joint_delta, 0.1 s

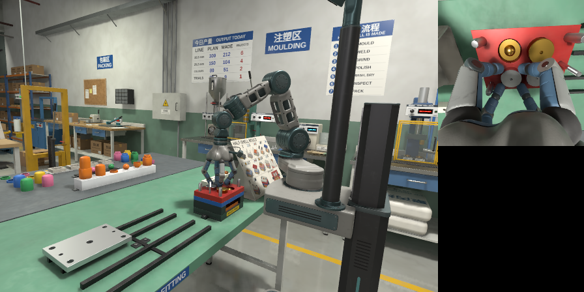R joints 53 -104 16 116 0 48 8, 378 133 909, 0 0 -100, 74 68 0, 45, tips 0 -33 156, 32 0 156, 0 32 157, -32 0 157. Torso joints 581. Base. Camera -150 972 1207, 53 -83 -15, -84 -54 5

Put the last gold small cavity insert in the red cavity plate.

R500500498500500502500504t500498501i502500501m500503500r498500501 B500500500
